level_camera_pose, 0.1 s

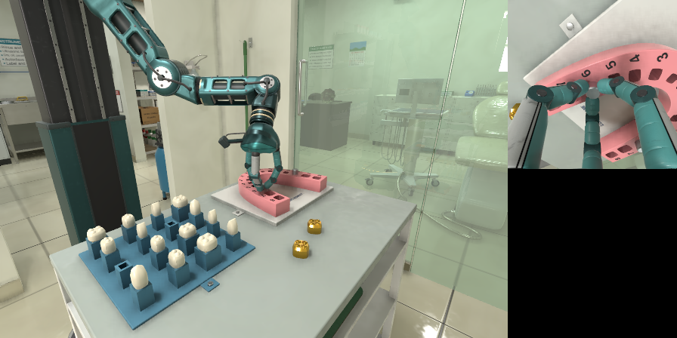R 14 262 649, 1 100 0, 32 0 95, 12, tips 0 -14 152, 14 8 152, -12 7 152. Base. Camera 321, -1 32 95, 100 2 0
R504566412501600500532500595012t500500500i500500500m500500500 B500500500

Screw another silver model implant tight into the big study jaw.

R504565413500600501571500570000t500510495i486492493m513493493
